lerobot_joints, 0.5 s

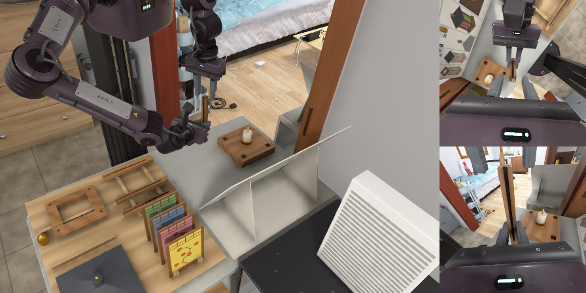R joints 59 65 -103 100 -13 42 37, 394 -110 152, -2 94 -34, 100 2 0, 15. L joints 113 -8 -110 91 -66 22 101, 394 -109 266, 0 0 -100, -100 -2 0, 40. Torso joints 878. Base. Camera 826 -838 814, -34 66 -67, 87 49 4
{"right_j1.pos": 59.0, "right_j2.pos": 64.5, "right_j3.pos": -103.0, "right_j4.pos": 99.7, "right_j5.pos": -13.4, "right_j6.pos": 41.7, "right_j7.pos": 37.2, "right_grip.pos": 14, "left_j1.pos": 112.7, "left_j2.pos": -7.8, "left_j3.pos": -110.3, "left_j4.pos": 91.4, "left_j5.pos": -65.9, "left_j6.pos": 21.7, "left_j7.pos": 101.2, "left_grip.pos": 37, "t1.pos": 878.1, "forward.pos": 0.0, "left.pos": 0.0, "turn_left.pos": 0.0}

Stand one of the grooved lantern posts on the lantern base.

{"right_j1.pos": 59.0, "right_j2.pos": 64.7, "right_j3.pos": -103.0, "right_j4.pos": 100.0, "right_j5.pos": -13.3, "right_j6.pos": 41.5, "right_j7.pos": 37.2, "right_grip.pos": 0, "left_j1.pos": 110.7, "left_j2.pos": -8.6, "left_j3.pos": -113.1, "left_j4.pos": 91.1, "left_j5.pos": -62.9, "left_j6.pos": 19.6, "left_j7.pos": 101.7, "left_grip.pos": 0, "t1.pos": 877.8, "forward.pos": 0.0, "left.pos": 0.0, "turn_left.pos": 0.0}
